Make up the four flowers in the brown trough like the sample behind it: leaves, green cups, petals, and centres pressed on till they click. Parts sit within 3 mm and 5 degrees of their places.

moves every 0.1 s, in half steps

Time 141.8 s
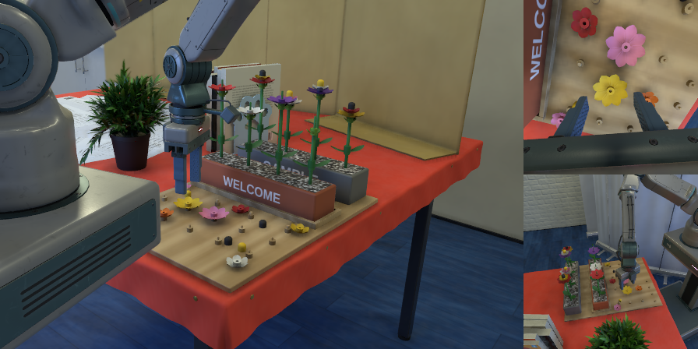C520 R468595488500600500472499404060e503475436

hold
hold
hold
hold
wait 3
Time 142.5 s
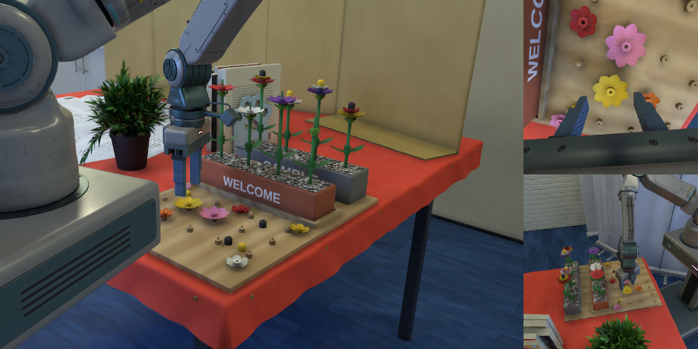C520 R468596488499600500471500404060e503476436

R500520502e507520509
R500540500e519544511
R500542500e523552506
R500532498e516538502
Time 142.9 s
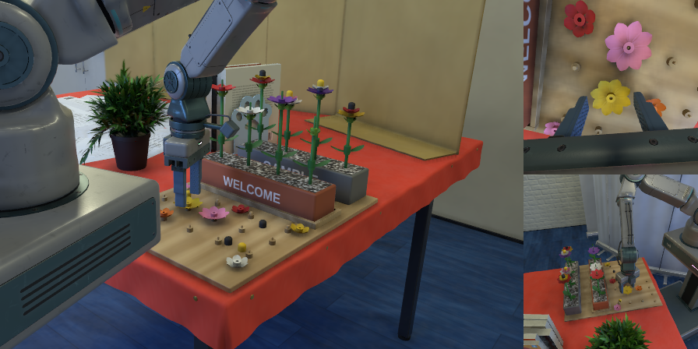C520 R468602489499600500471499404060e506483438

R500518500e506520503
R500506500
hold
R500498500500500500491
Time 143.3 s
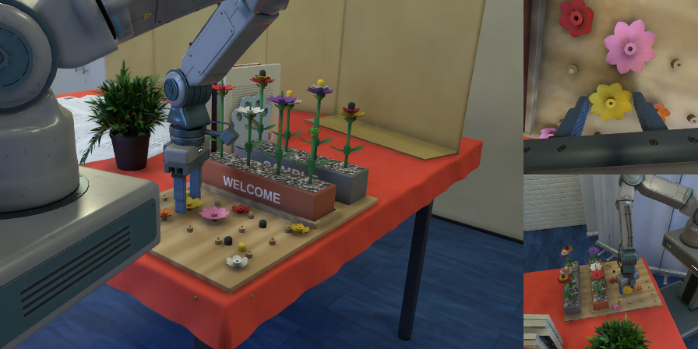C520 R468605489499600500471500404060e507486438

R500500500
hold
hold
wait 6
R500474500500498500500
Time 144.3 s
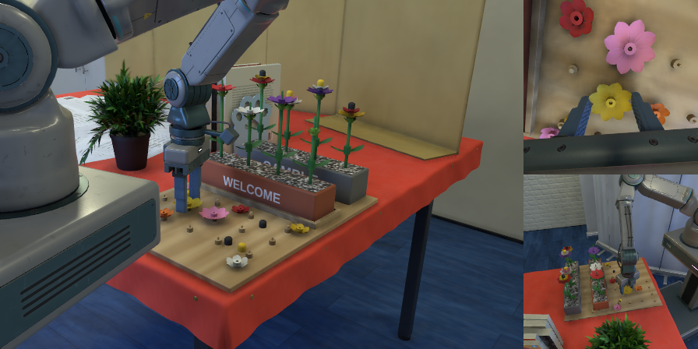C520 R468604489499600500471500404053e507486438

R504442501500494500500
R514410498500488500500
R525392498500480500500
R540386500500476500500
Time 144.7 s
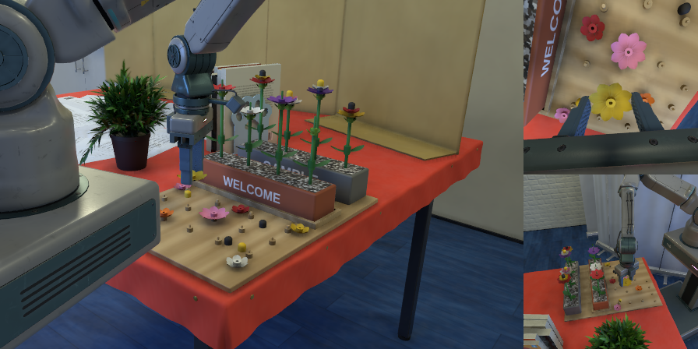C520 R470590488499600500478500403053e506474429

R553390500500472500500
R567398500500470500500
R575404499498468500500
R585410499498468500500
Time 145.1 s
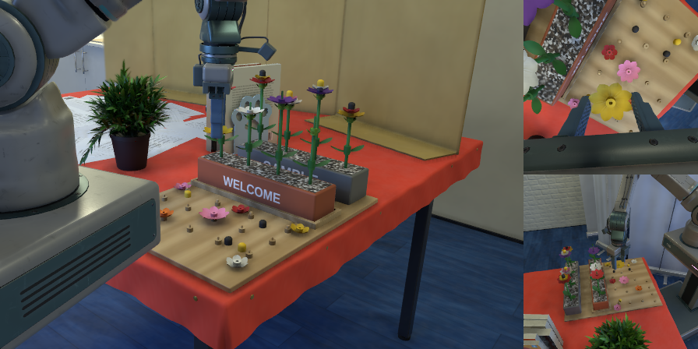C520 R483567488499600500499500400053e506466413

R591416500500468500500e514502446
R595424498500468500500
R601430499500468500500
R607442500500470500500
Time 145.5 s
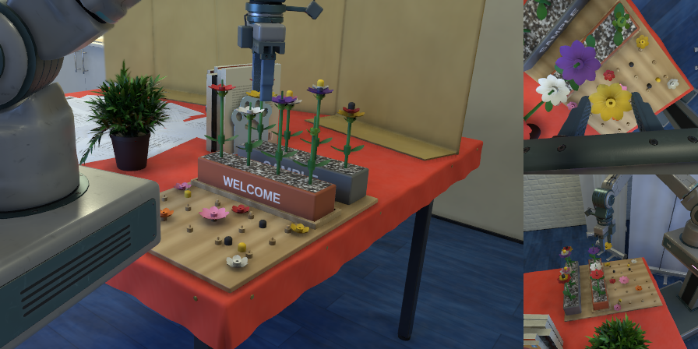C520 R502549487499600500523500403053e509466403

R608462498498474500500
R593506498498478500500
R571544499500480500500
R542564500500484500500
